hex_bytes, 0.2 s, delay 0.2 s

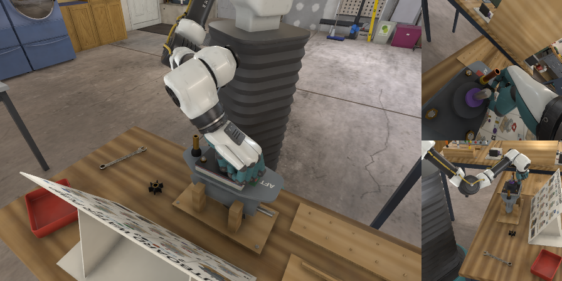R 63 367 350, -1 100 0, 90 1 -44, 2, tips 17 35 107, 18 61 108, 6 43 74, -10 40 66, -21 39 59. Base. Camera 562, 1 61 79, 100 -1 0

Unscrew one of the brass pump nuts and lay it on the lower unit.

7F18048058017F5401FFF8008008008008008008018027E18008067E980B8007EE800800800
